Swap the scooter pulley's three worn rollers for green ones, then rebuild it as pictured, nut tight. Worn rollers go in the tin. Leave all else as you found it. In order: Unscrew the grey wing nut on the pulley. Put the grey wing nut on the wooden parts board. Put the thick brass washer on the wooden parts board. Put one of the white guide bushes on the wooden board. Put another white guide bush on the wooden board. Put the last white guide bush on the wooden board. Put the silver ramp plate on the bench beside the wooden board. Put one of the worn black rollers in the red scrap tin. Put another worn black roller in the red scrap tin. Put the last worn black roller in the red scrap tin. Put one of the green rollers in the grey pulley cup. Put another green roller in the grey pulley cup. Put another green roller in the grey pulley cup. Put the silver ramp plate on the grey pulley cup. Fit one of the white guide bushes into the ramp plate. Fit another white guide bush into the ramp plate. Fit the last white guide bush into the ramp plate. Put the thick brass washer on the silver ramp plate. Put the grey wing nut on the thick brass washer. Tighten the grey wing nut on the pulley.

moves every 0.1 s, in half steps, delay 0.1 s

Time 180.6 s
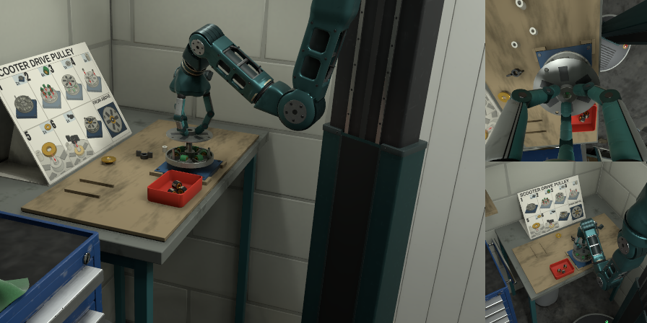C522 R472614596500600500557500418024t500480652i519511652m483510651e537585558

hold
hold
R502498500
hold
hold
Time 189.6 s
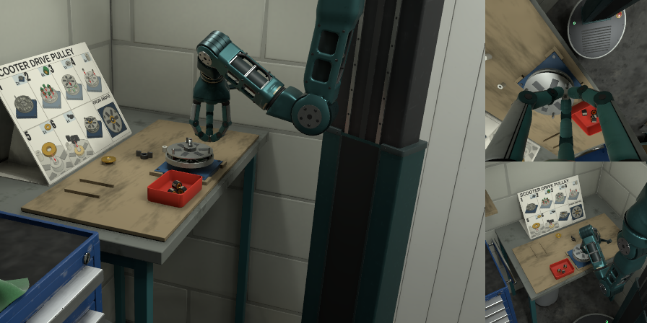C522 R485617593499600500509500400008t500487652i511506651m490506651e544586555

R500500500
hold
Rt500510495i491493495m509493495
Ri491493495m509493495
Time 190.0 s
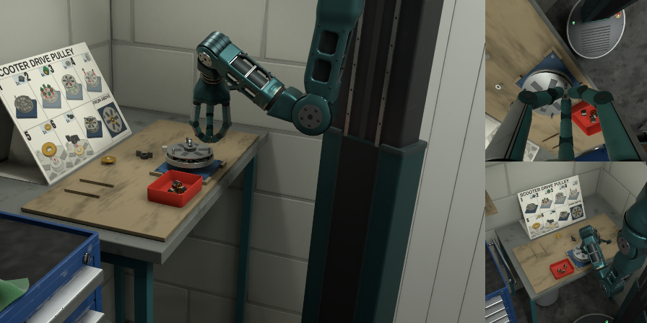C522 R485617593500600500509500400008t500487652i511506651m490506651e544586554

Ri491493495m509493495
Ri491493494m509493494
Ri491493494m509493494
Ri491493494m509493494
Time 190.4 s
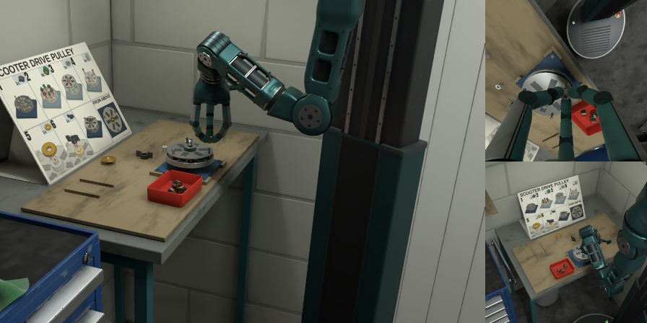C522 R486617593500600500509500400008t500487652i511506651m490506651e544586554

R500502500i491493495m509493495
R500510500i491493495m509493495
R500520498i492493495m509493495
R500522498i491493494m509493494
